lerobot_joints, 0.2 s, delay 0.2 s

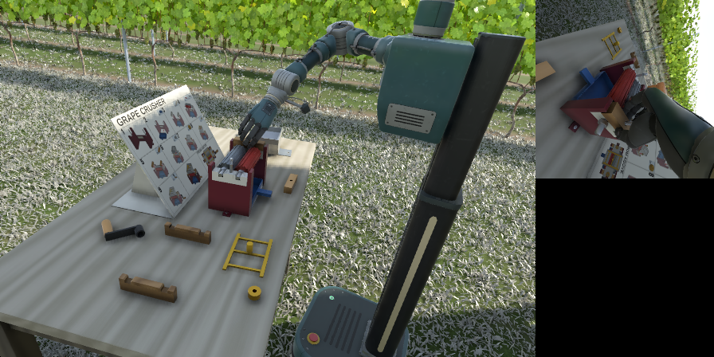R joints 96 34 -117 113 77 -21 -32, 473 64 928, 46 15 -87, -31 95 0, 22, tips 15 28 124, 21 64 126, 4 64 125, -13 59 122, -28 61 109. Torso joints 715. Base. Camera 4 902 1325, 37 -79 -48, -88 -47 8
{"j1.pos": 96.0, "j2.pos": 34.2, "j3.pos": -116.8, "j4.pos": 113.5, "j5.pos": 76.7, "j6.pos": -21.4, "j7.pos": -32.2, "grip.pos": 23, "thumb_x.pos": 15.3, "thumb_y.pos": 27.6, "thumb_z.pos": 124.0, "index_x.pos": 21.0, "index_y.pos": 64.3, "index_z.pos": 125.6, "middle_x.pos": 3.7, "middle_y.pos": 64.4, "middle_z.pos": 125.1, "ring_x.pos": -12.8, "ring_y.pos": 59.2, "ring_z.pos": 121.8, "little_x.pos": -27.5, "little_y.pos": 60.9, "little_z.pos": 109.5, "t1.pos": 714.6, "forward.pos": 0.0, "left.pos": 0.0, "turn_left.pos": 0.0}

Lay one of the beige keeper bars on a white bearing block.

{"j1.pos": 97.1, "j2.pos": 34.5, "j3.pos": -116.4, "j4.pos": 114.4, "j5.pos": 77.8, "j6.pos": -22.1, "j7.pos": -32.3, "grip.pos": 29, "thumb_x.pos": 15.4, "thumb_y.pos": 24.1, "thumb_z.pos": 124.0, "index_x.pos": 20.8, "index_y.pos": 69.0, "index_z.pos": 125.5, "middle_x.pos": 3.7, "middle_y.pos": 68.4, "middle_z.pos": 125.1, "ring_x.pos": -12.7, "ring_y.pos": 63.7, "ring_z.pos": 121.9, "little_x.pos": -27.5, "little_y.pos": 65.4, "little_z.pos": 109.5, "t1.pos": 714.6, "forward.pos": 0.0, "left.pos": 0.1, "turn_left.pos": 0.0}
